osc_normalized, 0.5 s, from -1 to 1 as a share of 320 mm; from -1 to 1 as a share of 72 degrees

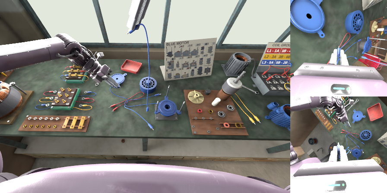R 466 45 441, -9 39 -92, 80 -52 -30, 9. L 549 181 90, -7 -59 -81, -28 -76 58, 9. Base. Head 2 55. Camera 128 4 589, 57 2 -82, 4 -100 0

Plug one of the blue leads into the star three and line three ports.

[0.000, 0.000, 0.000, 0.000, 0.000, 0.000, 1.00, 0.000, 0.000, 0.000, 0.000, 0.000, 0.000, 1.00, 0.000, 0.000, 0.000, 0.000, 0.000]
